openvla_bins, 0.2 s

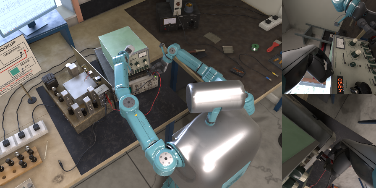R 63 -134 1600, -87 49 8, 35 51 79, 0, tips 17 37 106, 19 54 108, 7 45 63. L -85 -245 1508, -24 4 97, -54 83 -16, 0, tips 17 -40 105, 20 -51 107, 6 -43 69. Base. Camera 1389, -5 -60 -80

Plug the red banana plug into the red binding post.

128 128 128 128 128 128 1 128 122 130 127 134 130 128 128 128 128 128 128 128 128 128 0 128 128 128 128 128 128 128 128 128 128 128 128
